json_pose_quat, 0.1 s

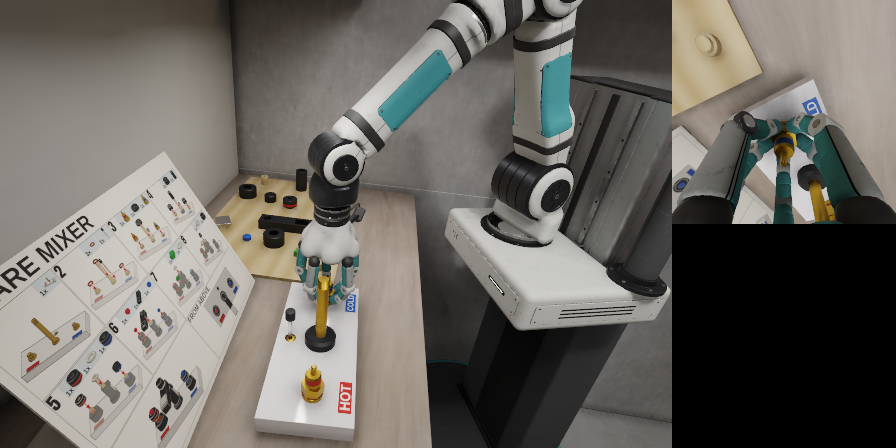R 477 99 51, 0 0 -100, 8 100 0, 23, tips 0 -17 145, 17 -6 146, 13 15 146, -13 16 145, -18 -6 146. Base. Camera 577 655 501, -17 -86 -48, -99 15 7
{"arm": {"position": [0.477, 0.099, 0.051], "rotation": [0.000, -0.040, -0.999, 0.002], "gripper": 0.023, "thumb": [0.000, -0.017, 0.145], "index": [0.017, -0.006, 0.146], "middle": [0.013, 0.015, 0.146], "ring": [-0.013, 0.016, 0.145], "little": [-0.018, -0.006, 0.146]}, "base": [0.000, 0.000, 0.000]}

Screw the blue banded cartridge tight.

{"arm": {"position": [0.478, 0.099, 0.053], "rotation": [-0.001, -0.230, -0.973, 0.001], "gripper": 0.008, "thumb": [0.000, 0.008, 0.127], "index": [-0.020, 0.007, 0.114], "middle": [-0.012, -0.015, 0.115], "ring": [0.010, -0.014, 0.117], "little": [0.019, 0.006, 0.114]}}
